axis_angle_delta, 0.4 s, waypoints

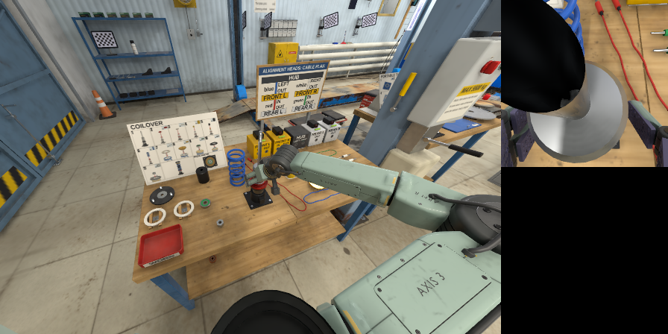R 721 141 126, 41 40 -82, 63 -77 -7, 91. Base. Head 17 41. Camera 236 25 624, 72 22 -66, 30 -96 0

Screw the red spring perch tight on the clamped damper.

position: 0.1 0.0 0.0; rotation: 0.06 0.02 1.00 8.7; gripper: 6.6
base: 0.0 0.0 0.0
head: -0.2 0.0
